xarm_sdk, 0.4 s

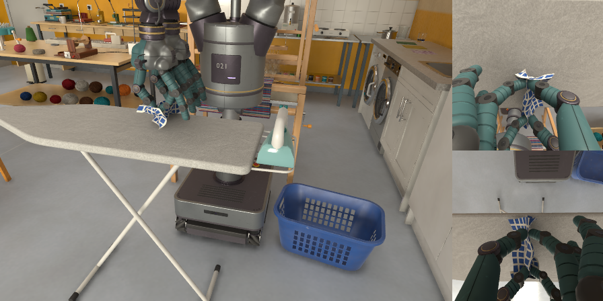R 521 -140 966, -1 -2 -100, 1 100 -2, 0, tips 0 -14 232, 37 124 232, 0 14 235, -37 124 232. L 667 -136 966, 0 -2 -100, 0 -100 2, 0, tips 0 14 229, 37 -124 232, 0 -15 230, -37 -124 232. Camera 1642 345 1340, -87 -19 -46, -23 97 3
right.set_servo_cartesian([521.5, -139.7, 966.3, -179.1, -0.4, 179.6])
right.set_gripper_position(0)
right.move_thumb(0.0, -13.7, 232.2)
right.move_index(36.8, 123.9, 231.7)
right.move_middle(0.0, 14.2, 234.7)
right.move_ring(-36.8, 124.1, 231.8)
left.set_servo_cartesian([667.0, -136.2, 965.8, 178.8, 0.1, 0.1])
left.set_gripper_position(0)
left.move_thumb(0.0, 13.6, 229.2)
left.move_index(36.8, -124.4, 232.5)
left.move_middle(0.0, -14.5, 229.9)
left.move_ring(-36.8, -123.7, 232.0)

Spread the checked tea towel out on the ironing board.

right.set_servo_cartesian([520.7, -101.5, 936.0, -177.1, -0.3, 179.9])
right.set_gripper_position(1)
right.move_thumb(0.0, 12.6, 219.3)
right.move_index(36.9, 124.7, 231.8)
right.move_middle(0.0, -25.3, 213.9)
right.move_ring(-36.9, 124.9, 231.9)
left.set_servo_cartesian([666.7, -98.2, 934.5, 177.0, 0.4, 0.1])
left.move_thumb(0.0, -4.7, 220.1)
left.move_index(36.9, -124.8, 232.3)
left.move_middle(0.0, 11.6, 217.1)
left.move_ring(-36.9, -123.8, 231.9)
